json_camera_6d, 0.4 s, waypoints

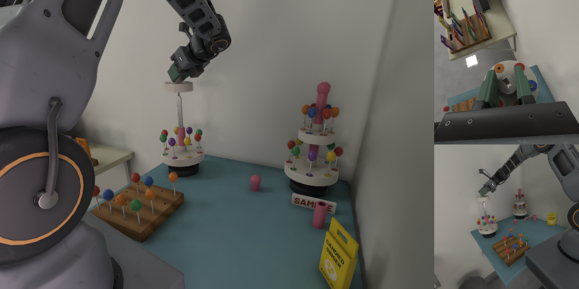R -126 -223 705, -64 33 69, 63 -29 72, 27. Base. Camera 385, -1 -93 -36
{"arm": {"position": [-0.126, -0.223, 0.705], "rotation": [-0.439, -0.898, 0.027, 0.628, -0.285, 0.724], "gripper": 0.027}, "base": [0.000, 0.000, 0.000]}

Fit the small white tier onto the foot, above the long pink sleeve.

{"arm": {"position": [-0.125, -0.213, 0.708], "rotation": [-0.440, -0.897, 0.035, 0.628, -0.280, 0.726], "gripper": 0.016}, "base": [0.000, 0.000, 0.000]}
